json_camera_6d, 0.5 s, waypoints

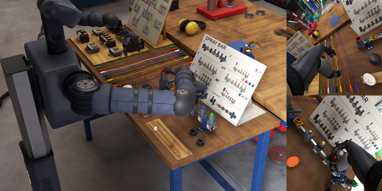R 237 24 1827, 5 84 54, 68 -43 60, 35, tips 14 21 125, 24 71 126, 6 71 125, -10 41 61, -21 40 56. L -57 -228 2032, 5 83 55, -79 37 -48, 60, tips 15 -9 124, 24 -84 125, 6 -85 126, -10 -40 66, -21 -39 60. Base. Camera 1985, -5 -83 -55
{"right": {"position": [0.237, 0.024, 1.827], "rotation": [-0.734, -0.335, 0.590, 0.677, -0.426, 0.600], "gripper": 0.035, "thumb": [0.014, 0.021, 0.125], "index": [0.024, 0.071, 0.126], "middle": [0.006, 0.071, 0.125], "ring": [-0.010, 0.041, 0.061], "little": [-0.021, 0.040, 0.056]}, "left": {"position": [-0.057, -0.228, 2.032], "rotation": [0.604, 0.411, -0.682, -0.795, 0.368, -0.482], "gripper": 0.060, "thumb": [0.015, -0.009, 0.124], "index": [0.024, -0.084, 0.125], "middle": [0.006, -0.085, 0.126], "ring": [-0.010, -0.040, 0.066], "little": [-0.021, -0.039, 0.060]}, "base": [0.000, 0.000, 0.000]}

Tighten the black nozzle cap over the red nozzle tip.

{"right": {"position": [0.239, 0.023, 1.827], "rotation": [-0.998, 0.019, 0.059, 0.039, -0.549, 0.835], "gripper": 0.034, "thumb": [0.015, 0.022, 0.125], "index": [0.024, 0.072, 0.126], "middle": [0.006, 0.072, 0.125], "ring": [-0.010, 0.040, 0.066], "little": [-0.021, 0.040, 0.059]}, "left": {"position": [-0.057, -0.227, 2.033], "rotation": [0.605, 0.411, -0.682, -0.795, 0.368, -0.483], "gripper": 0.060, "thumb": [0.015, -0.009, 0.124], "index": [0.024, -0.084, 0.125], "middle": [0.006, -0.085, 0.125], "ring": [-0.010, -0.040, 0.066], "little": [-0.022, -0.039, 0.059]}, "base": [0.000, 0.000, 0.000]}
